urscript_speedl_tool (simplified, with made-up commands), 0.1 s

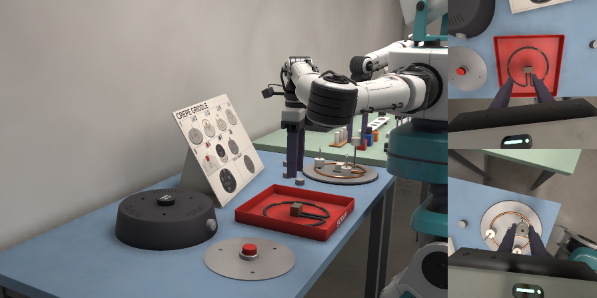R 463 390 1651, 0 100 0, 90 0 -44, 33. L 185 363 1206, 0 100 0, 39 0 92, 52. Base. Camera 502, 0 25 97, 100 0 0

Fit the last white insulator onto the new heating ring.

right: speedl(in_tool([0.000, 0.000, 0.030, 0.00, 0.00, 0.00]), a=5)
right: rq_move(254)
left: speedl(in_tool([0.000, 0.000, 0.000, 0.00, 0.00, 0.00]), a=5)
left: rq_move(151)
set_base([0.000, 0.000, 0.00])
